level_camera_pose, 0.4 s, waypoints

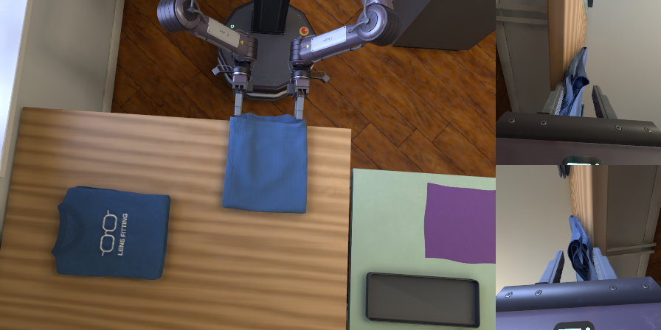R -24 1248 360, -7 10 -99, 1 99 10, 45. L 185 1247 347, -7 10 -99, -1 -99 -10, 45. Base. Camera 2074, 1 99 14, 100 -1 0
R494812340493510401501599510045 L546812337493510401499401490045 B500500500

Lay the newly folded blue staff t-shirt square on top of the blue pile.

R494809340493510401500599510045 L546809337
